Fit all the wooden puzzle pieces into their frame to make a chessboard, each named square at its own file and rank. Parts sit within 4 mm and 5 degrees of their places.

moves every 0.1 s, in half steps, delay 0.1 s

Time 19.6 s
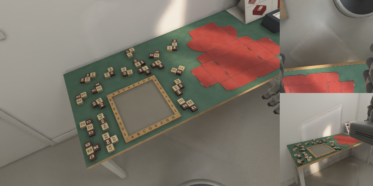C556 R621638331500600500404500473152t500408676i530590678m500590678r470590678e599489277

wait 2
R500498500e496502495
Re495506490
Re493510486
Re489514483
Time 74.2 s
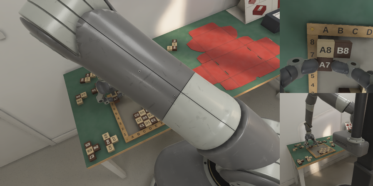C556 R451681363502600501590498543021t500474658i530597676m500519660r470595676e474534306

R502512501
R500510500499500502500
R500510500
R500510500
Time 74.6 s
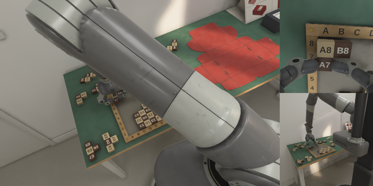C556 R451684364500600500590500543021t500474658i530597676m500519660r470595676e474535309

R500510500
R500510500
R500512500
R500510500
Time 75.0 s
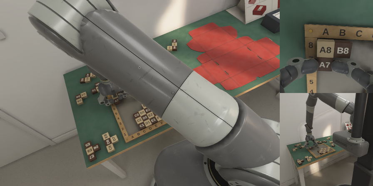C556 R451686364500600500590500543021t500474658i530597676m500519660r470595676e474537310

R497504501
R494500501
hold
hold
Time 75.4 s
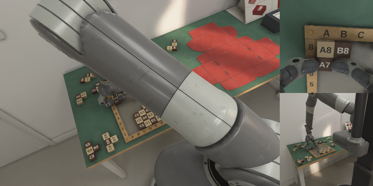C556 R450687364500600500590500543021t500474658i530597676m500519660r470595676e473538310

R498502499t500507497m500489495
Rt500503499m500495498
Rt500499500m500501500
R500500500t500498500m500502500
R500486500t500496500m500503500
R499470502500498500500t500495500m500504500
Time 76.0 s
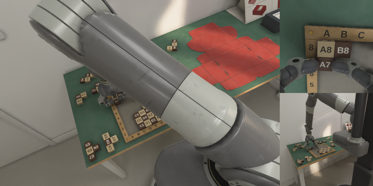C556 R450687364500600501590499543022t500474658i530597676m500519660r470595676e473538310

R495464516500486500500t500491500i500510494m500511500r500511495
R488470533500470500500t500491501i500516490m500513500r500516491
R479480553500452500500t500494501i500520487r500521488
R475488565498438499500t500497500i500516489r500519487
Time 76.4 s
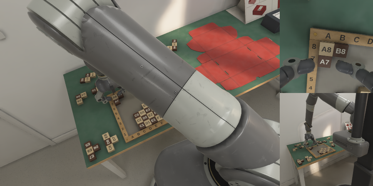C556 R449681366500600501587499550035t500468658i530602673m500527661r470600673e475535310

R473496571501434498500i500512491r500513490
R472500572501434498500t500500499i500507494r500508494
R473500571500434500500i500504496
R475502572502432501500
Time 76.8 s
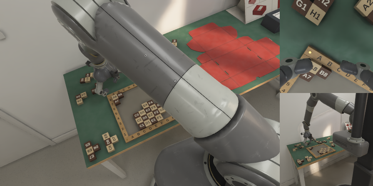C556 R443679381501600501554498584048t500464658i530621660m500534661r470621660e478541321

R475504572502432501500i500502499r500501499
R471506570502434501500
R474510566502440501500
R478516560502446501500
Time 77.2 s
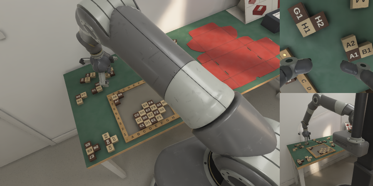C556 R436680399500600502497498600048t500464658i530625657m500534661r470624657e481552332

R482518546502456501500
R486518532502468501500
R494510517502484501500
hold
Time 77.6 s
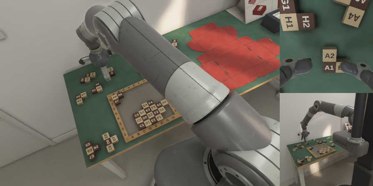C556 R432684409500600502463498593048t500464658i530625657m500535661r470625657e483564340

hold
R500500500
R499502502t500503500m500496499
R501512503t500504500
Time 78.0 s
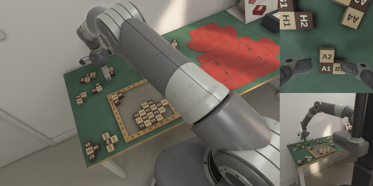C556 R431684410499600503461497592048t500464658i530625657m500535661r470625657e483565340

R499522504m500495500
R498524503499500502500t500506500m500495500
R499518502t500506500m500495500
R503510499m500495500
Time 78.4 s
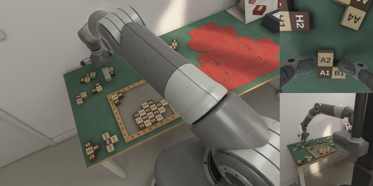C556 R431687410499600502462497592040t500467658i530625657m500530660r470625657e483568341

Rt500503500m500495500
Rt500503500m500495500
Rm500495500
R500500500t500503500m500495500
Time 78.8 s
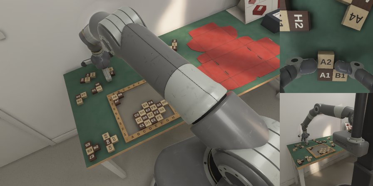C556 R431689410499600502462497592029t500472658i530625657m500524660r470625657e483569341

Rt500504500m500495500
Rt500504500m500495500
Rt500500499m500499499
Rt500502498i500498502m500495497r500497503
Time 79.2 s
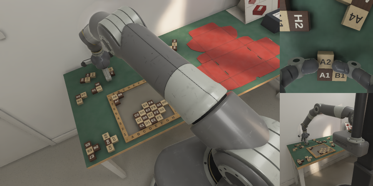C556 R431689410499600502462497592022t500475659i530625657m500520661r470625657e483569341

Rt500504497i500494505m500491495r500493506
Rt500506497i500493506m500489495r500493506
Ri500493506r500492506
Rt500507497i500504496m500488495r500505496
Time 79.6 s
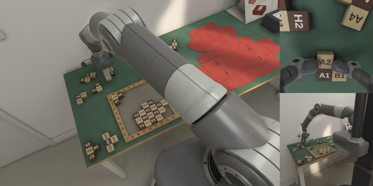C556 R431689410499600502462497592022t500474658i530620661m500519660r470620661e483569341

Ri500503497r500506495
hold
Ri500503498r500502498
Ri500503498
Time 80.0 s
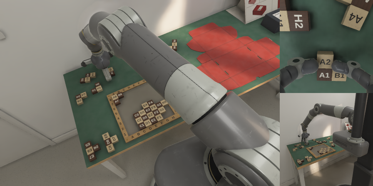C556 R431689410499600502462497592021t500474658i530617663m500519660r470622659e483569341

hold
Ri500502498
hold
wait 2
R500490500i500505495r500505495
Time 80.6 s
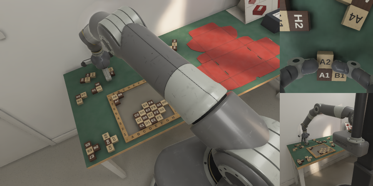C556 R431689410499600502462497592021t500474658i530618663m500519660r470622660e483569341

R500478500
R500466500r500505495
R503460495500504500500r500505495
R511460476500514500500
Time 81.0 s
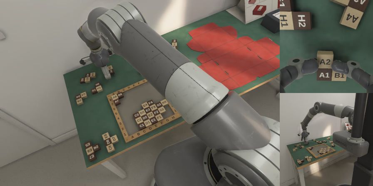C556 R431684410498600502462497592021t500474658i530618663m500519661r470623659e484566341

R519466453500524500500r500505495
R526474438500532500500
R529484430498536499500
R530494431499536497500
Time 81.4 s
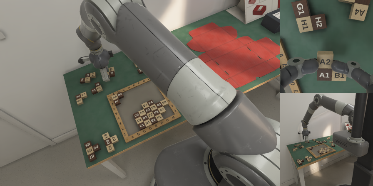C556 R436677399498600503482497598021t500474658i530618663m500519661r470624658e484551335

R529498430498536499500
R529500430498536499500
R530500431498538499500
R531500430498538499500
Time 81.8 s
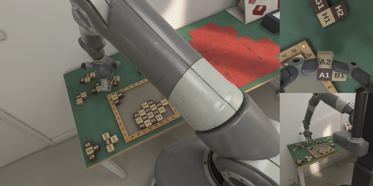C556 R443677384499600503511497599021t500474658i530618663m500519661r470624657e483539325

R529498430498536499500
R529498430499536497500
R529500430499536497500
R530500431500536500500
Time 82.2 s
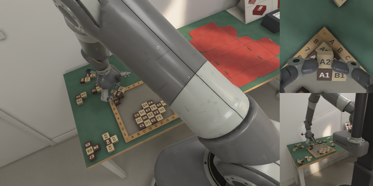C556 R450677368501600503539497592021t500474658i530618663m500519661r470624657e482531316

R530500431500534500500
R530500431498534499500
R530500429498536499500
R529500430498536499500
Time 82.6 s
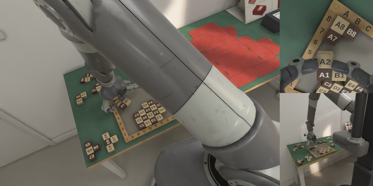C556 R456677353501600502563498578021t500474659i530618663m500519661r470624657e482525306

R530504431498536499500
R530510431501536498500
R529516433501536498500
R523516443498530499500
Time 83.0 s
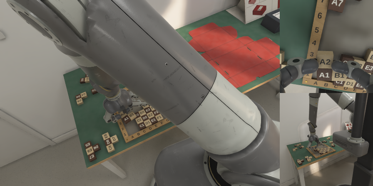C556 R463678337502600502583497556021t500474659i530618663m500519661r470624657e481521298

R518514457498522499500
R512510474500512500500
R504504486500506500500
R503500495
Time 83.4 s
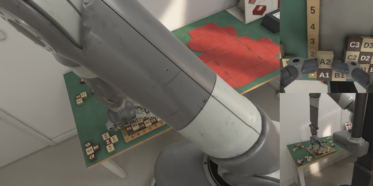C556 R467681329502600502590497543021t500474659i530618663m500519661r470624657e481520294

hold
R500500500
hold
R500502500
R500504500499500502500
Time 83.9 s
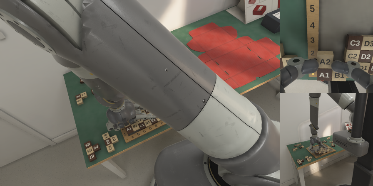C556 R467681328503600501590497543021t500474659i530618663m500519661r470624657e480520294

R498508499
R500510500
R500510500
R500510500
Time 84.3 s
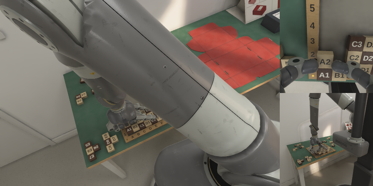C556 R467683328502600501590498543021t500474659i530618663m500519661r470624657e480521296

R502512501
R502512501
R501510503
R499508502
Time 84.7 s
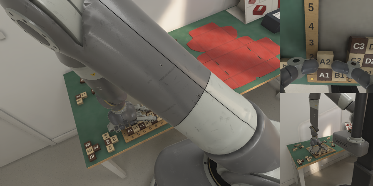C556 R467686328502600501590498543021t500474659i530618663m500519661r470624657e479523298

R500508500
R499506497
R499504497
Ri500506495r500504496
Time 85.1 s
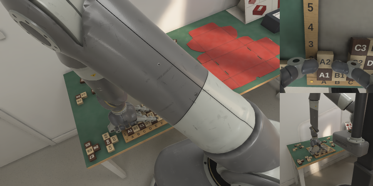C556 R467687328502600501590498543021t500474658i530618663m500519661r470624657e479524299

hold
hold
Rt500505498i500502498m500492496r500502498
R500502500t500501499i500498502m500497499r500501500
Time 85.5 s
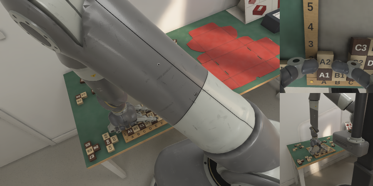C556 R467687328502600501590498543021t500474658i530623658m500519661r470625657e478525299

Rt500499500i500497503m500501500r500500501
R500498500t500497500m500503500r500499500
R500484500t500496500m500504500
R499468502t500495500m500506500r500502498
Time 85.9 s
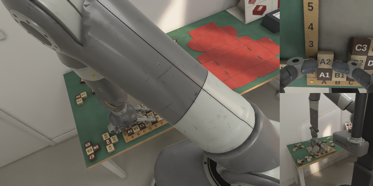C556 R467687328502600501590498543024t500473658i530620661m500520661r470621660e478525299

R486466517t500489501i500503497m500513500
R473472537t500492500i500504496
R455480562i500505496
R444488578m500503499r500505496
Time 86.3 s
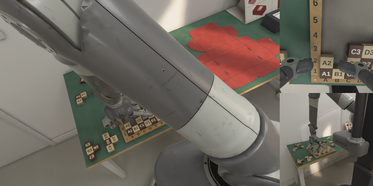C556 R462680334502600501590498543044t500465659i530619662m500532661r470621661e480521295

R441496583
R440500585i500505496
R440500585r500501499
R440500585t500501500i500502498
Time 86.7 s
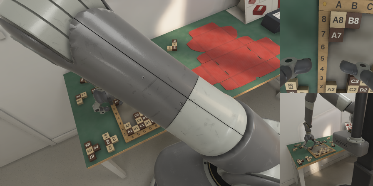C556 R449679353503600500590498543047t500463658i530623658m500534660r470625657e474529299

R440500585
R438502584
R438504584502500501500
R441506583
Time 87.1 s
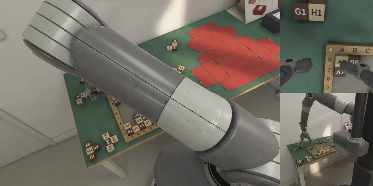C556 R435679372503600500590497543047t500464658i530624657m500534660r470625657e469542307

R444510578
R450516573
R461518556
R470518538
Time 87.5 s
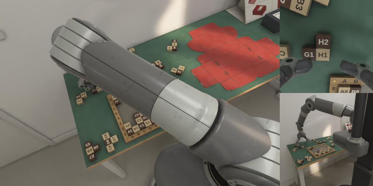C556 R423682388503600501590497543047t500464658i530624657m500534660r470625657e466559317

R485510519
hold
R500498500
hold
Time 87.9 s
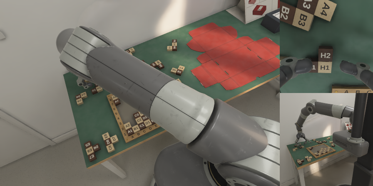C556 R420684392503600501590497543047t500464658i530624657m500534660r470625657e467566321

R500502500t500503499m500496500
R499512502t500504499m500495500
R499522504t500504500
R499524504t500506500m500495500
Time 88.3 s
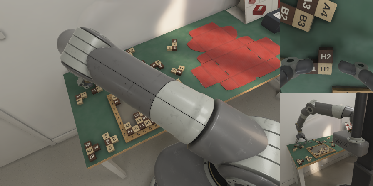C556 R420686392502600501590497543041t500466658i530624657m500530660r470625657e467566321

R499518502t500505500m500495500
R498508499t500505500m500495500
R500504500m500495500
Rt500503500m500495500
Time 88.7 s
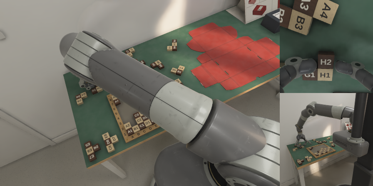C556 R420689393502600501590497543030t500471658i530624657m500525660r470625657e466570322

Rt500503500m500495500
Rt500503500m500495500
Rt500504500m500495500
Rt500504499m500495500
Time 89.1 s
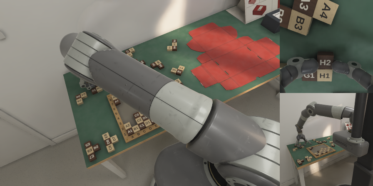C556 R420689393502600501590498543022t500474658i530624657m500520660r470625657e466570322

Rt500501498i500499501m500497498r500499501
Rt500504497i500494505m500493496r500495504
Rt500506497i500493506m500489494r500493506
Rt500506497i500492506r500493506
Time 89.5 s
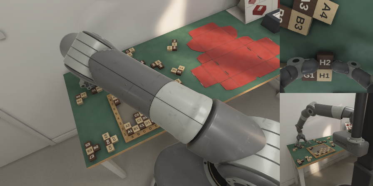C556 R420689393502600501590497543022t500474658i530621660m500519660r470622660e466570322

Rt500508497i500492506m500488494r500492506
Ri500506495r500504496
Ri500506495r500504496
Ri500506495r500506495
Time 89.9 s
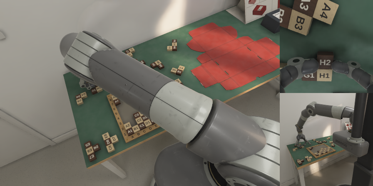C556 R420689393502600501590498543021t500475658i530618662m500519660r470618663e466570322

Rt500507497i500506495r500505496
Ri500504496
Ri500504497r500503497
Rr500503497
